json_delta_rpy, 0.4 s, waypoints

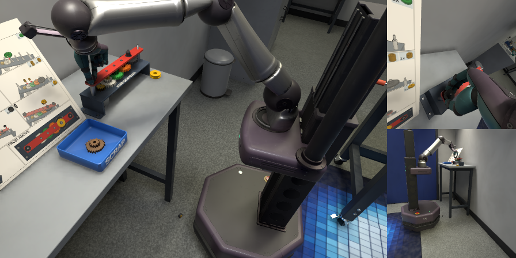R 632 191 938, 0 0 -100, 39 -92 0, 16, tips 12 30 124, 25 61 125, 7 62 125, -10 43 56, -22 42 51. Base. Camera 228 742 1357, 11 -72 -68, -96 -25 10

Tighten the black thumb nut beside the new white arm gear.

{"arm": {"position": {"x": -0.8, "y": -0.8, "z": 0.4}, "rotation": {"roll": -0.1, "pitch": 0.1, "yaw": -0.2}, "grip": 0.02, "thumb": {"thumb_x": 5.3, "thumb_y": 10.0, "thumb_z": -3.0}, "index": {"index_x": -1.0, "index_y": -4.0, "index_z": -2.0}, "middle": {"middle_x": -1.0, "middle_y": -5.1, "middle_z": -2.1}, "ring": {"ring_x": -0.5, "ring_y": -0.4, "ring_z": 0.2}, "little": {"little_x": 0.4, "little_y": 0.0, "little_z": 0.0}}, "base": {"forward": -0.2, "left": 0.0, "turn_left": 0.0}}
